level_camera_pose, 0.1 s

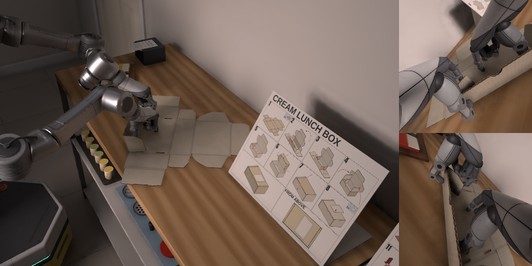R -187 903 1174, 1 100 0, 63 -1 77, 63, tips 10 -4 134, 16 103 136, 7 47 73, -11 45 64. L -204 883 1282, 14 99 -1, -99 14 8, 28, tips 14 -17 123, 17 -76 124, 7 -47 80, -10 -43 71. Base. Camera 920, 0 60 80, 100 0 0
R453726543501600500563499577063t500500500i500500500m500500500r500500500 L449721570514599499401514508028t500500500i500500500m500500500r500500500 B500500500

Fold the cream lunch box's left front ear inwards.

R453729543500600500563500577048t500506501i500496501m500500503r500500503 L449721568511599499401511508026i501505500
